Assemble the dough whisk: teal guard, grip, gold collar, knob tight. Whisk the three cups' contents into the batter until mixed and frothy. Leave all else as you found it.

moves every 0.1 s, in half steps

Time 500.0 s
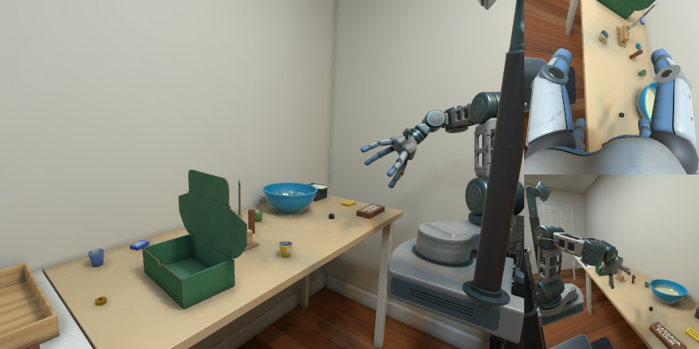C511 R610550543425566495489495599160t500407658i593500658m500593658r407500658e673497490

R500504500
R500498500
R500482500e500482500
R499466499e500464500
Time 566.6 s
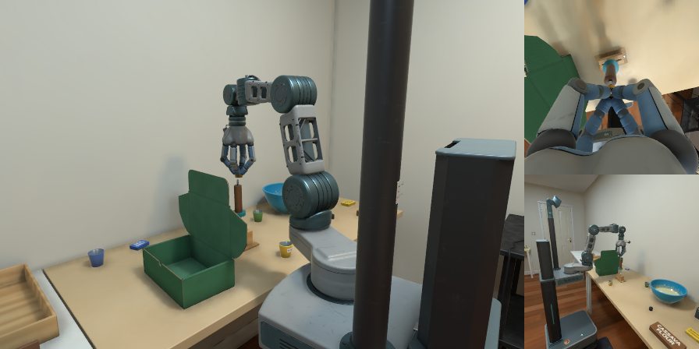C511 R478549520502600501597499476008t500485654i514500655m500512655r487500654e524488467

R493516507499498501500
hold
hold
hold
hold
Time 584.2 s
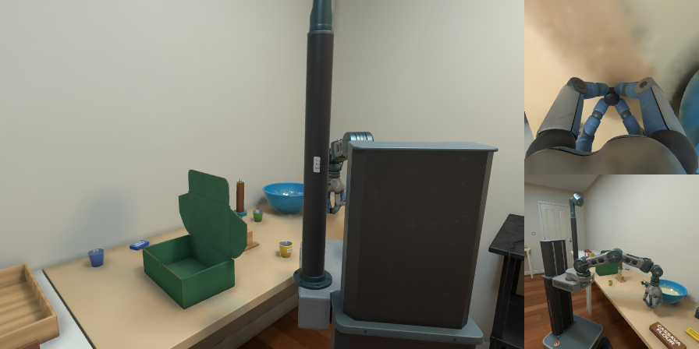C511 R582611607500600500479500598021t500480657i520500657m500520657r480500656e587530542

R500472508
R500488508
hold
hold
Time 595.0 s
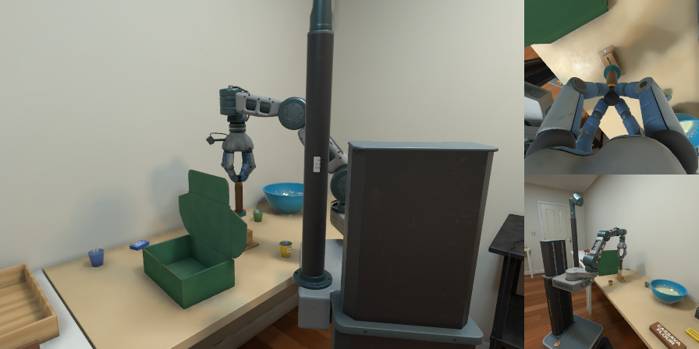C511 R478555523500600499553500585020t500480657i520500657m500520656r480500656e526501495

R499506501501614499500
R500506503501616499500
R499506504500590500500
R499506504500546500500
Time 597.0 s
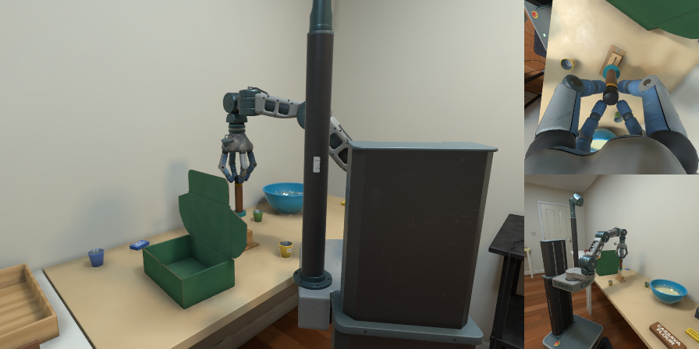C511 R477556523501600500447500585034t500473657i526500657m500527658r474500657e540502497

R501508501500396500500t500499500
R500508500497396500500
R500506503497394500500
R513516504493398496500e511488502
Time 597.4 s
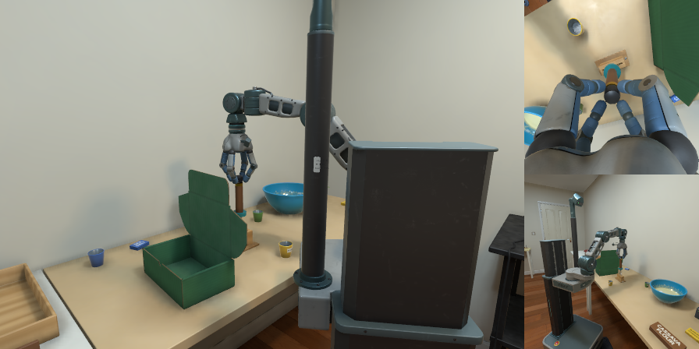C511 R478556523502600501403501525035t500473657i527500658m500527658r474500657e543502499

R497498503499394501500e511488502
R492492503499392504500
R493490502497394503500
R502504504496396499500
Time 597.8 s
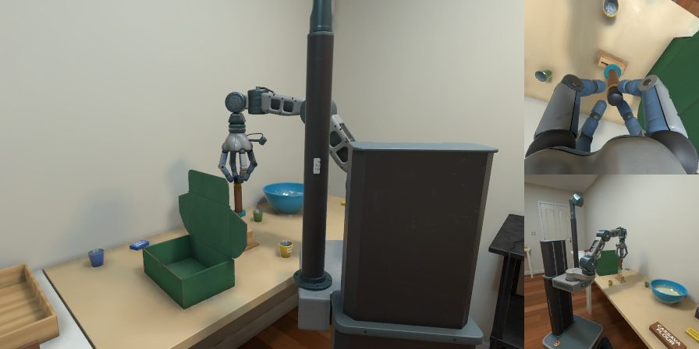C511 R477555523500600500413500451035t500473657i527500658m500527658r474500657e544500502

R500504503499402499500t500504500i494500500m500494500r505500500
R502502504500438500500
R502502504500484500500t500504500i494500500m500494500r505500500
R499502504499542499500t500504500i501500499m500500499r504500500
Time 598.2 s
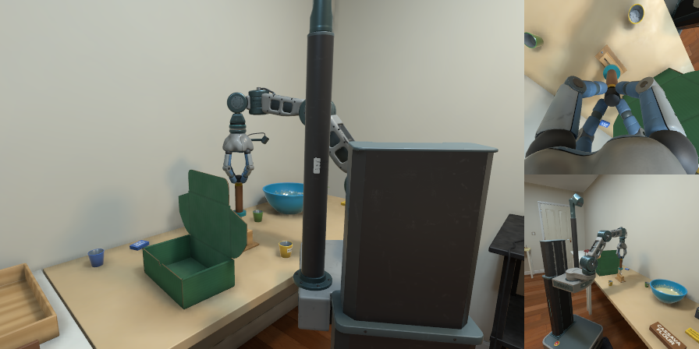C511 R478556523500600500434500425026t500477657i523500658m500523658r478500657e543500503

R497500503500588500500t500502500i498500499m500498499r501500500
R496498504500612500500t500504498i490500496m500490496r507500497
R499496504500616500500t500509495i481500491m500481491r516500492
R497500503500616500500t500513492i476500487m500476487r523500487
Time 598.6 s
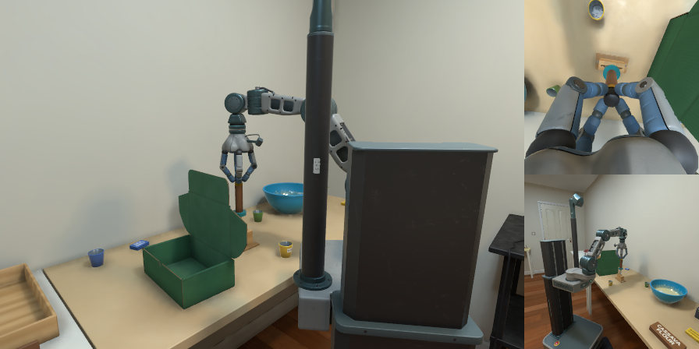C511 R477556523501600500400501494021t500480656i520500657m500520657r480500657e544499501

R499506499500614500500i478500488m500478488e499498469
R499504501500614500500t500513493i477500487m500477487r523500487e490506469
R497504506499614501500t500515493i473500485m500474485r526500485
R502508504499616501500t500516492i472500483m500472483r527500483
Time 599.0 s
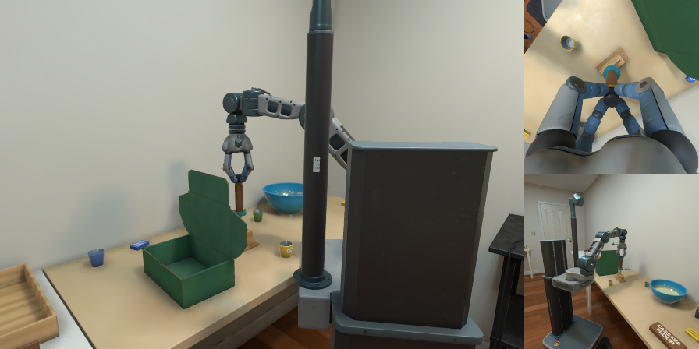C511 R478556523501600500428501570020t500480655i519500656m500519656r481500656e542503498

R499504501501616501500
R497504500500614500500
R501504501500614500500
R501504501500614500500t500515492i473499484m500473484r526499484
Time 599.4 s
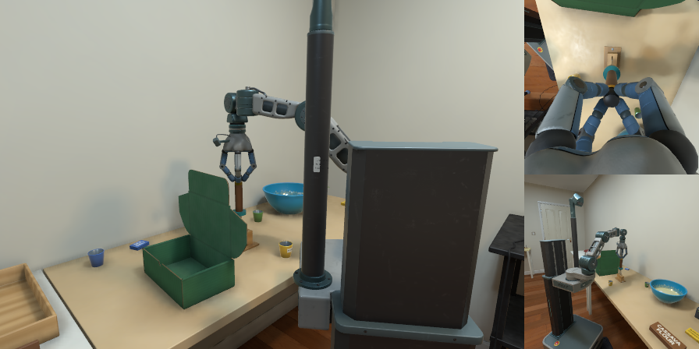C511 R478556523500600500503500600020t500480655i519500656m500519656r481500656e538502497

R499504501501616499500
R500504500501616499500
R501504501500614500500
R501506501500614500500
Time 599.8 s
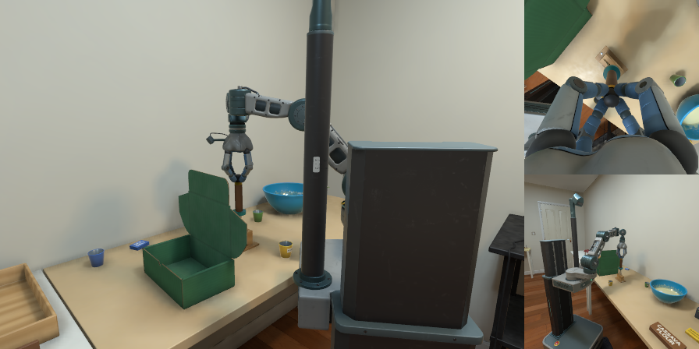C511 R478555523500600500576500565020t500480655i519500656m500519656r481500656e533502496

R500506503500614500500e483484480
R499506501500614497500e499484480
R501504501499614499500e503482481
R501504501500616500500e499486480
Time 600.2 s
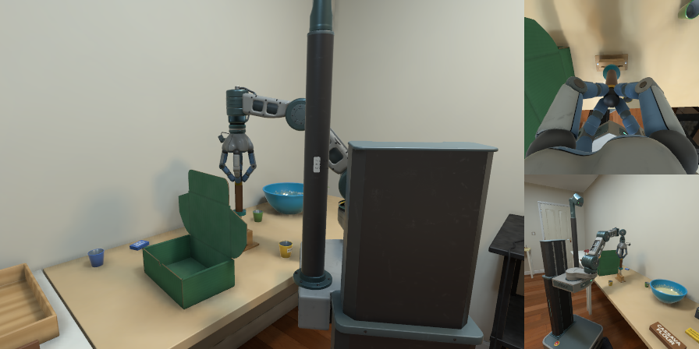C511 R478556523500600499599499488020t500480655i519500656m500519656r481500656e531501496

R499504501500616500500e503488481
R499504501500616500500i473499484m499473484r526499484e503488481
R501502501500608500500i473499484m499473484r526499484
R499502501500568500500i473499484m499473484r526499484
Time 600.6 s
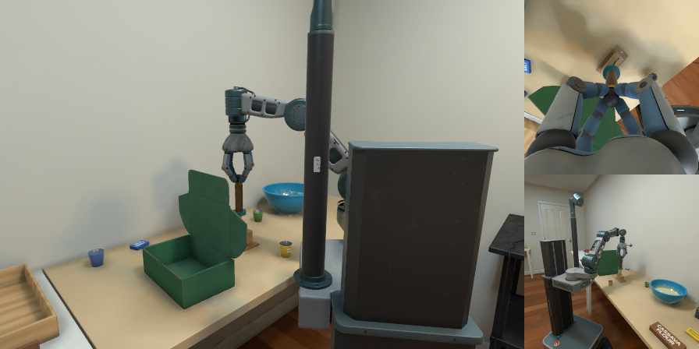C511 R478556523500600500562500421020t500480655i519500656m500519656r481500656e530502496

R499504501500526500500i473498484m499473484r526498484
Rt500514493i473498484m499473484r526498484
R501504501500500500500i473498484m499473484r526498484
Ri473498484m499473484r526498484
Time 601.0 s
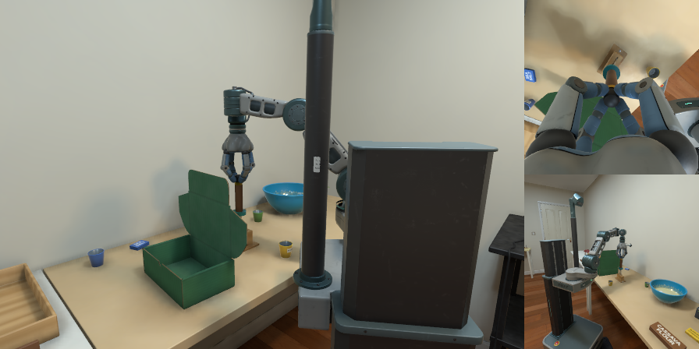C511 R477556523500600500558499418020t500480656i519500656m500519656r481500656e529501495

Ri473498484m499473484r526498484
Ri473498484m498473484r526498484
R500502503i473498484m498473484r526498484
R500502503i473498484m498473484r526498484
R500502503i473498484m498473484r526498484
Ri473498484m498473484r526498484
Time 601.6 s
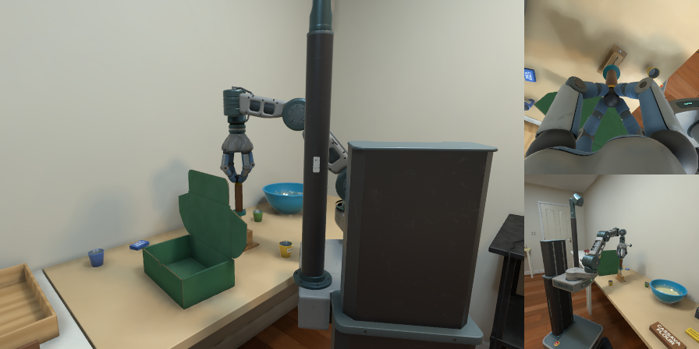C511 R478556523501600500558499418020t500480656i519500656m500519656r481500656e529501495

R500502503i473498484m498473484r526498484
Ri473498484m498473484r526498484
Ri473498484m498473484r526498484
Rt500511495i479498489m498479489r520498489
Rt500504499i493499497m499493497r507499497
R500504503500490500500t500499500i501500500m500501500r499500500
R500504503500452500500t500497500i503500500m500503500r497500500
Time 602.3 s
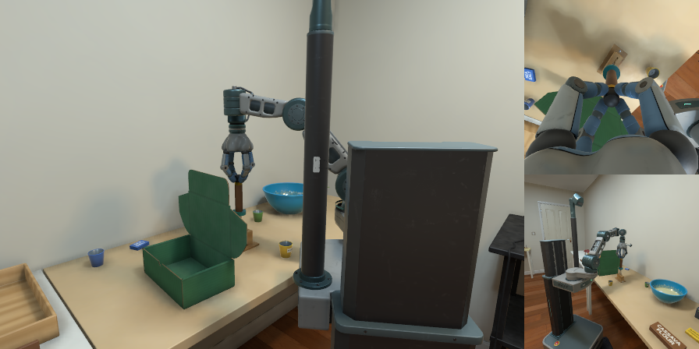C511 R477556523501600500560499420022t500479656i521500657m500520657r479500657e529501495

R500504503500412500500t500497499i503500499m500503499
R501502501499390501500r498500499
R500504500499386501500
R499504501499386501500i501500500m500501500r498500500
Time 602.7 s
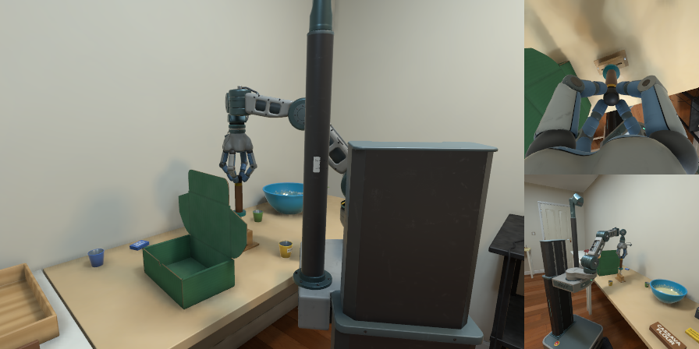C511 R478556523501600500598499479028t500476655i523500656m500523656r477500656e534501496

R500504503499386501500t500499501i502500501m500503501r498500501
R500504503499386501500t500498502i503500501r497500501
R500506503499386501500
R499506501499386501500t500498501m500502501
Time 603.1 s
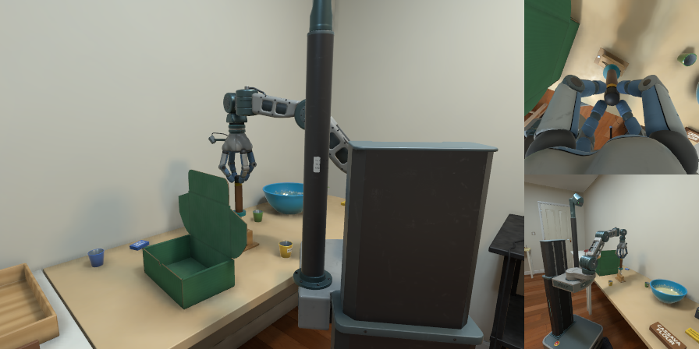C511 R477556523501600500582499558032t500474657i526500657m500525657r474500657e539501497

R500508503499386501500
R501508501499386501500
R501506501499386501500
R500500503497386500500
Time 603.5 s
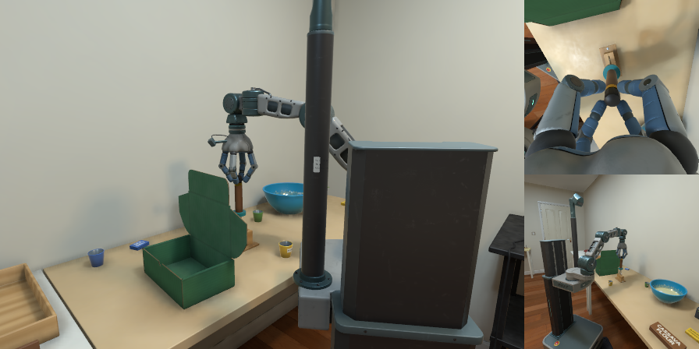C511 R478556523501600501512499599034t500473657i526500657m500527658r474500657e542502498

R497496506497386500500e510484504
R496500504497386500500
R501506501497386500500
R501502501497384500500
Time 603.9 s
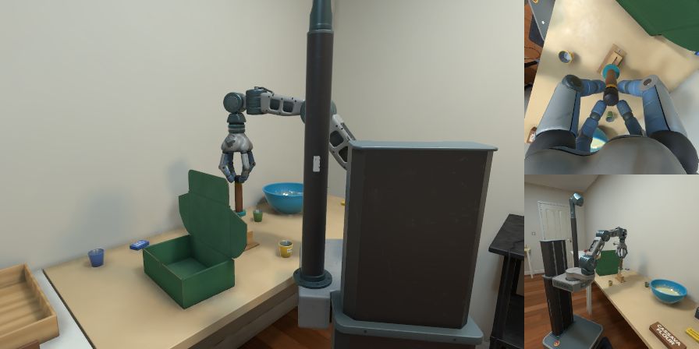C511 R477555523501600501435500576034t500473657i526500657m500527658r473500657e544500501

R503504506497386500500
R500504503497386500500e489492506
R499502501499386499500
R499502504499386499500
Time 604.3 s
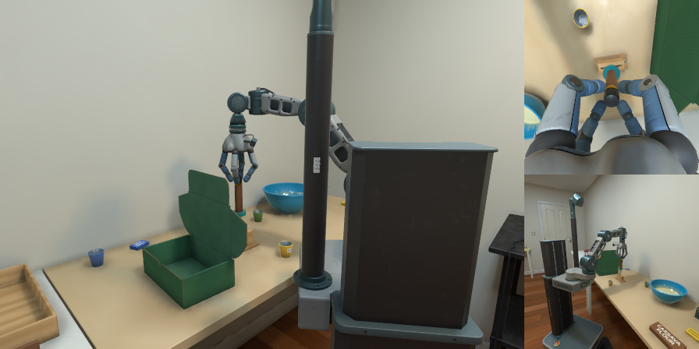C511 R477556523500600500400500503034t500473657i526500657m500527658r473500657e542500505

R500502503499386499500
R499504501499386499500
R499504501499394499500t500505500i496500500m500494500r504500500
R500502503499432499500
